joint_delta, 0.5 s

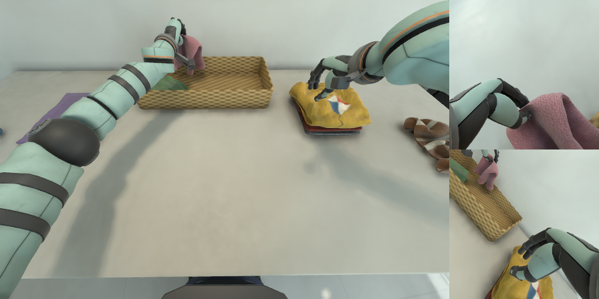R joints 90 82 -52 117 85 -82 79, 615 -230 153, 20 2 -98, 97 11 20, 24, tips 13 21 105, 18 58 105, 3 58 105. L joints 94 33 -49 44 -12 -25 90, 900 142 170, 83 -8 -55, -55 6 -83, 4, tips 9 -35 102, 17 -50 105, 4 -54 106. Torso joints 98. Base. Head 0 34. Camera 258 -1 399, 58 0 -81, 0 -100 0

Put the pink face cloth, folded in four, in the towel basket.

R500500500500500501500499t500500500i500501500m500501500 L494477525463421528532496t506488496i500512495m499509496 B500500500 E500500
